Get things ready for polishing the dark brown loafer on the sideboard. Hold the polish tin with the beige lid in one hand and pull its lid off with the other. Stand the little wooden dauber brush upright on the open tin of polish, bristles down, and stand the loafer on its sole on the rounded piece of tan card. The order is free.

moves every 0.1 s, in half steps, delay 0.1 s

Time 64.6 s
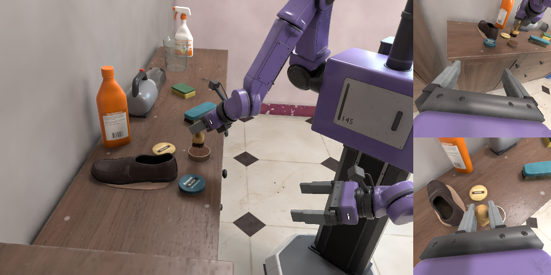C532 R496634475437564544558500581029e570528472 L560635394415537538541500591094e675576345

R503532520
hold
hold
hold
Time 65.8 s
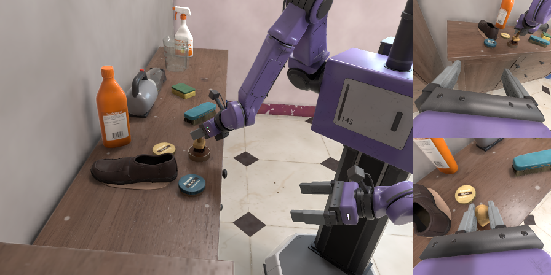C532 R496645482441564550564500577029e565534463 L560635394415537538541500591094e675576345

hold
hold
R500500500500500500500
L500500500
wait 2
R500500500500500500539
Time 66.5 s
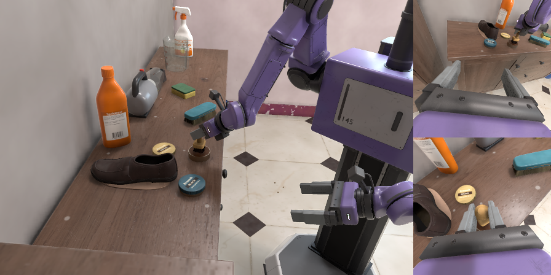C532 R496645482441564550564500577029e565534463 L560635394415537538541500591094e675576345

hold
hold
hold
hold
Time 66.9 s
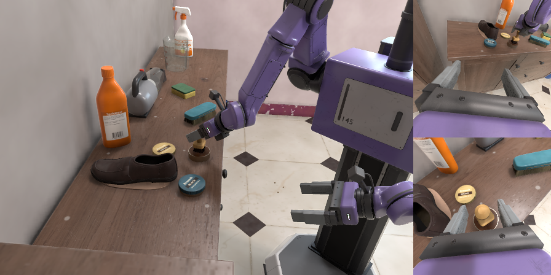C532 R496645482441564550564500577068e565534463 L560635394415537538541500591094e675576345

hold
R509480492
R519456483
R529428465500502500500
R530416447500504500500
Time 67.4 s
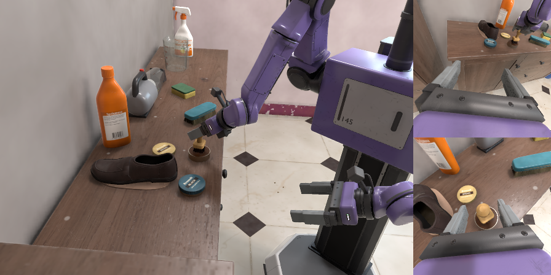C532 R498640480441564550564500577068e567532466 L560635394415537538541500591094e675576345

R516428421502510502500
R500450399505516503500e486506490
R487472385505518503500e460526464
R484482385505518503500e458534452
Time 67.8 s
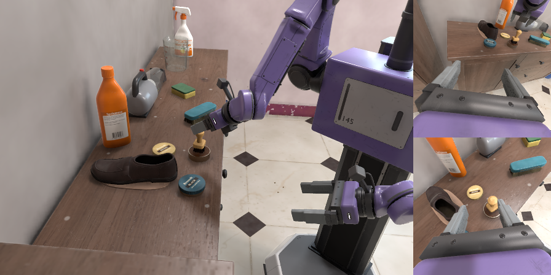C532 R501628465443562554569500572068e573528471 L560635395415537538541500591094e675576345

R487488409503516504500e464534455
R491490435503512504500e467528471
R497494466e476514488
R498498486
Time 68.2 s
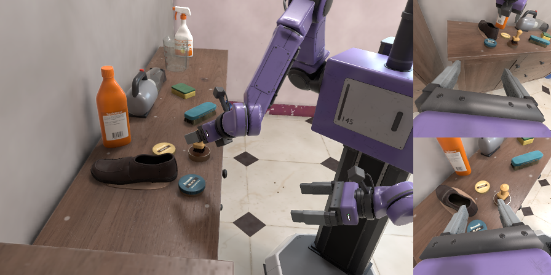C532 R498625449448560561576499565068e565534463 L560635394415537538541500591094e675576345

hold
hold
hold
hold
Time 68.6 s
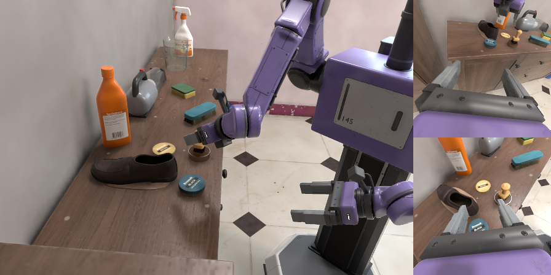C532 R498625448448560561576500565068e564535463 L560635394415537538541500591094e675576345

hold
hold
hold
hold
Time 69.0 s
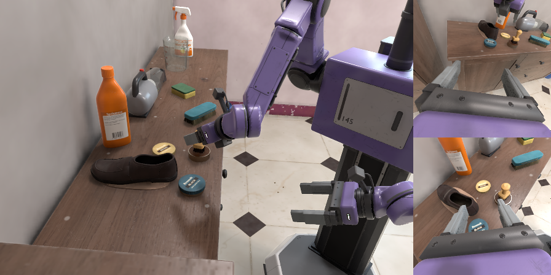C532 R498625448448560561576500565068e564535463 L560635394415537538541500591094e675576345

hold
hold
hold
hold
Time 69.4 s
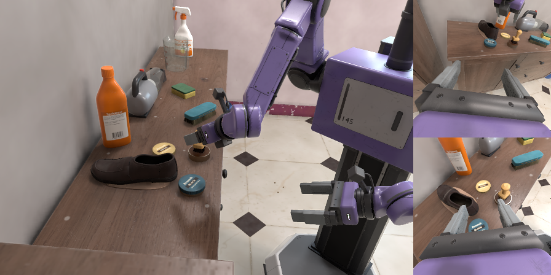C532 R498625448448560561576500565068e564535463 L560635394415537538541500591094e675576345

done
